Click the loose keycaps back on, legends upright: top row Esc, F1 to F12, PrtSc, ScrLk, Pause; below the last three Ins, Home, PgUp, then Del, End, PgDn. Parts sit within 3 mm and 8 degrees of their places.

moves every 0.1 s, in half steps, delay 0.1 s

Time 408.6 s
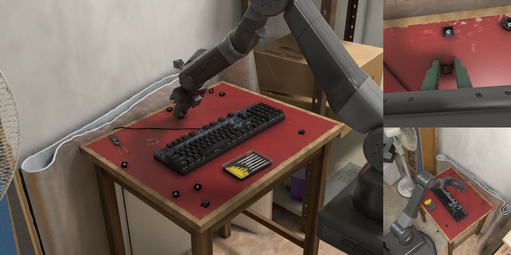C530 R480676580467588535573500568016e544561509

hold
R501492498
R504484498500504500500
R513476494500516500500
R527472489500530500500
R544470481500548500500
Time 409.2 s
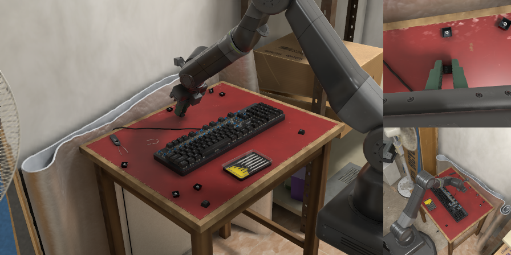C530 R481673579469588536577500564016e545560507

R554470476500562500500
R560474475500570500500
R563480474498574499500
R563484474498574499500
R563486474500574500500
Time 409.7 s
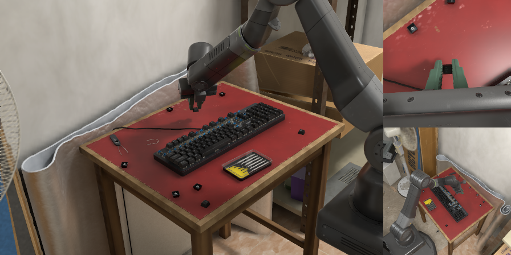C530 R496666573496588548600500507016e549553499

R563488474500574500500
R564492473498574499500
R563498474498574499500
R560504475500572500500
R549510480500558500500
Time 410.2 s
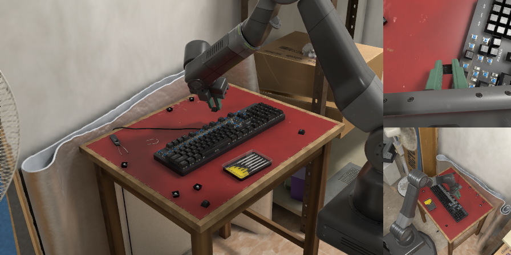C530 R513664566527588540582501443016e549552498

R536514486498540499500
R520512492498522499500
hold
hold
hold
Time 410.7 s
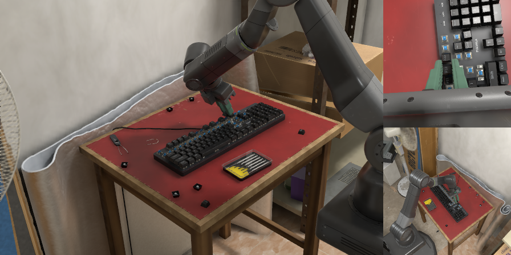C530 R519667564536588531565500424016e548554499

hold
hold
R498498499
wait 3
R501502498
R501506498500498500500
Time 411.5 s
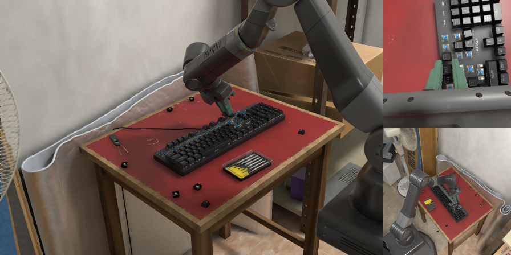C530 R519667564536588531565500424016e548554499

R500510500
R500512500500498500500
R501510498
R503504499
hold
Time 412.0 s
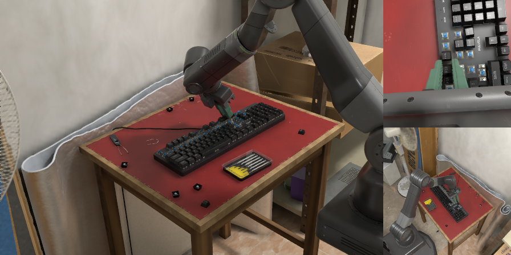C530 R519669564536588532566500425016e546555500

R500500500
hold
hold
R501498498500500500504
hold
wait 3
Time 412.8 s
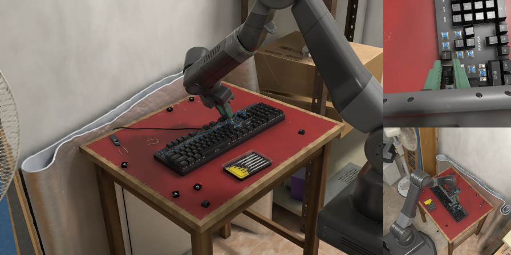C530 R518670564536588532566499425020e546555500

R503494499
R503490499
R501488498
R500488500
hold
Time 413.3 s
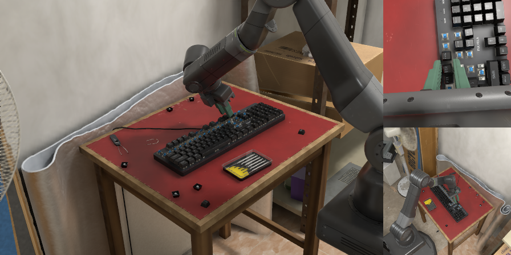C530 R518668564536588532566500425020e547554499

R503496499
hold
hold
R500502500502488501500
R500506500502478501500
R503508499500482500500
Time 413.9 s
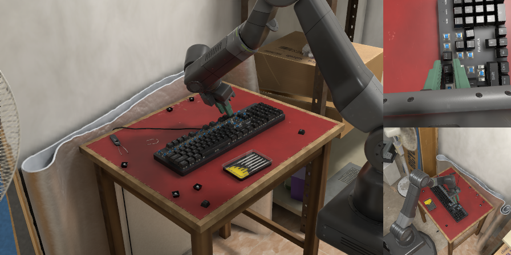C530 R518668564533588535572500431020e548553499

R503510499500490500500
hold
hold
hold
R500498500500500500494
hold
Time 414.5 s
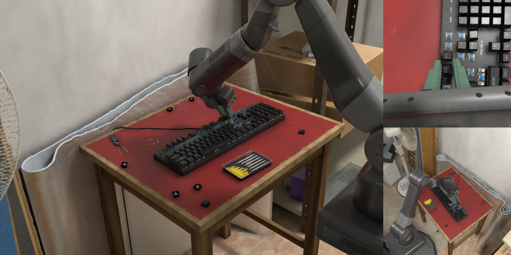C530 R518669564532588536575500434020e548553499

hold
R503500499
R503498499
R503496499
R501492498500502500500
R501488498500508500500
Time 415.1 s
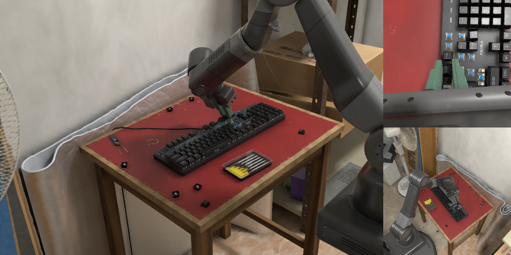C530 R518669564532587536575500434016e548553499

R503486499500514500500
R504488498500518500500
R504492498500514500500
hold
hold
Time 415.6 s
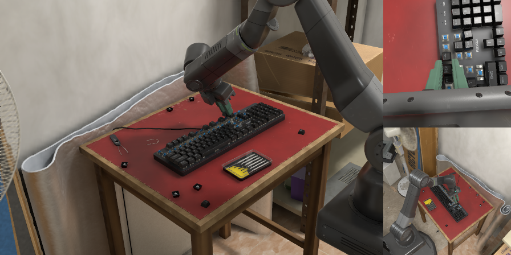C530 R519666564536587532567500426016e548553499

R500498500
hold
R501500498
R501504498
R500510500
R502512501
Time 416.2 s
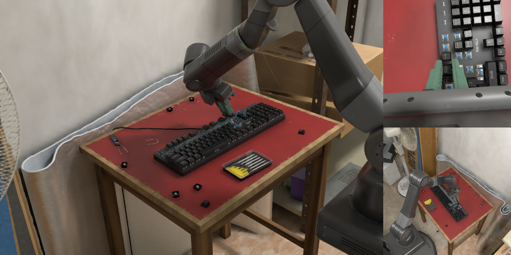C530 R519667564536587532567500426016e547554499

R503512499
R501508498
hold
hold
hold
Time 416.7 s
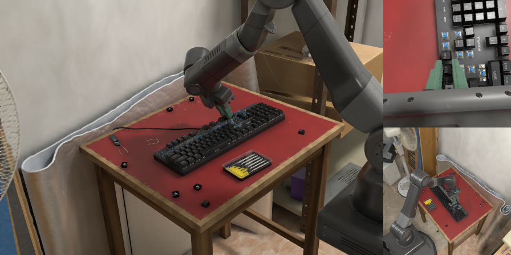C530 R518669564536587532567500426016e546555500

R503500499499500502504
hold
hold
hold
hold
hold
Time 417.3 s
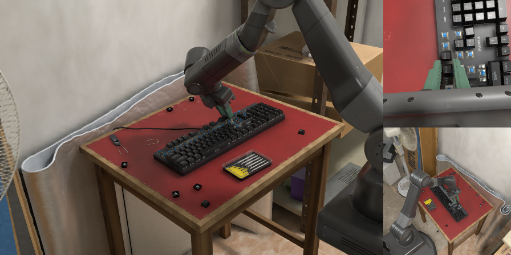C530 R519670564536588532567500426020e546555500

R500496500
R500490500
R503488499
R503486499
hold
R500494500
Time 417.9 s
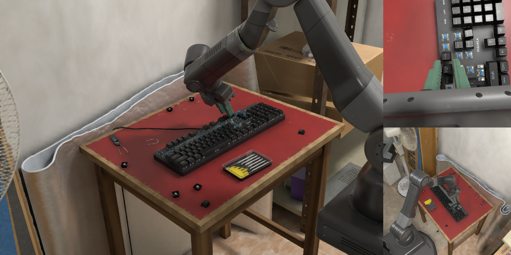C530 R519667564536588532567500426020e548554499

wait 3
R503500499500500500480
hold
hold
R501498498
hold
hold
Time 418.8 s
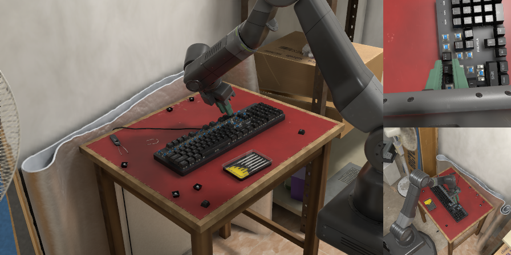C530 R519667564536588532567500426005e548554499

R501502498
R501506498
R502512501
R502518501
R501520498
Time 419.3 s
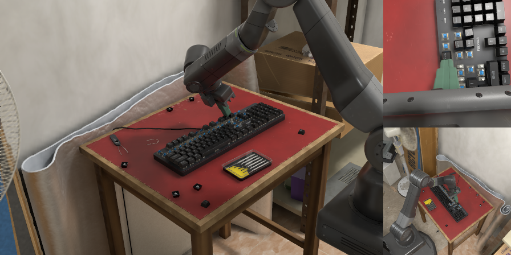C530 R519669564536588532567500426000e547554500

R501522498
R502518501500500500500
R503508499
R503496499
R503486499
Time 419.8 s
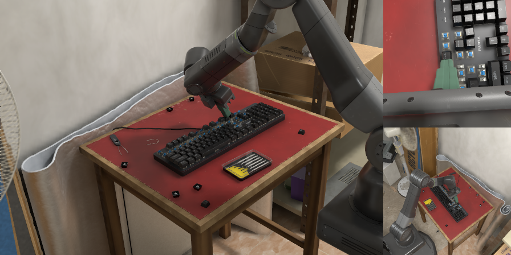C530 R518669564536587533567500426000e546555500

R503480499
hold
hold
hold
R489494517492506512527
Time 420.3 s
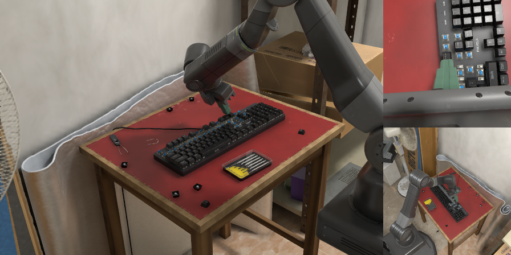C530 R519667564536588532567500426000e548554499

R476490539483514522500
R464490562474524536500
R454494577466530547500
R450496587466534554500
R450500587470534557500
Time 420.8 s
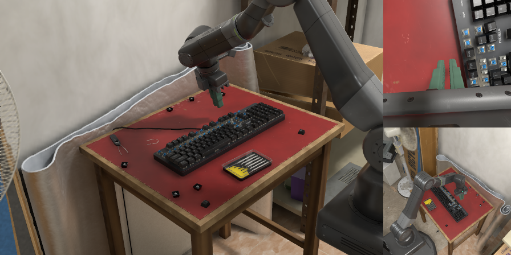C530 R510665578512599507551500414027e551559514

R449504584473534559500
R448508586477534559500
R448512586482534563500
R449514581486534560500
R460514567490528551500
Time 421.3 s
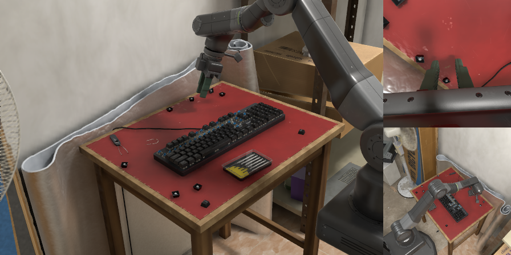C530 R496668601458590491522500403027e557571534

R471514548495520537500
R485510523498512521500
hold
hold
hold
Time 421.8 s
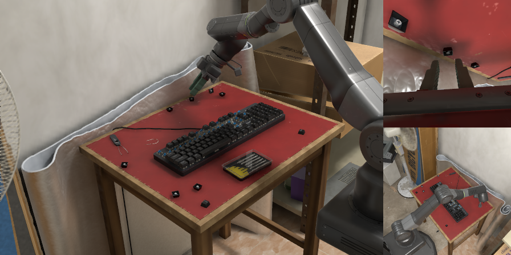C530 R490670610437578494510500400027e559576539

hold
hold
hold
R501498496
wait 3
R501512498
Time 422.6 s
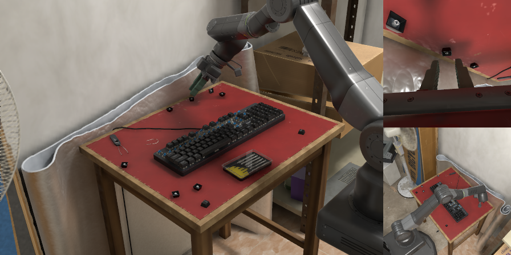C530 R490671610438578494510500400027e559576539

R502524497500498500500
R502526497
R502518497
R502510497
hold
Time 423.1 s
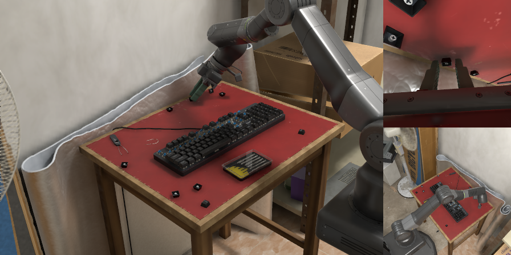C530 R491676609438578493510500401027e559578541

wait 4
R500496500
hold
hold
hold
R499498497500500500488
hold
hold
hold
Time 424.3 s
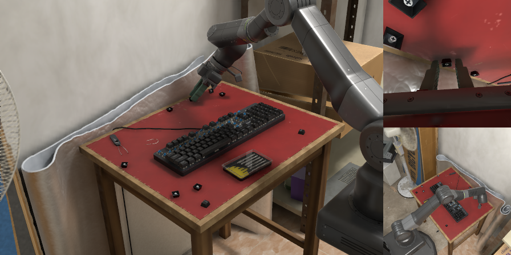C530 R491676609438578493510500401027e558578541

hold
hold
R502494497501498496500
R506484494502496489500
R509476489503492473500
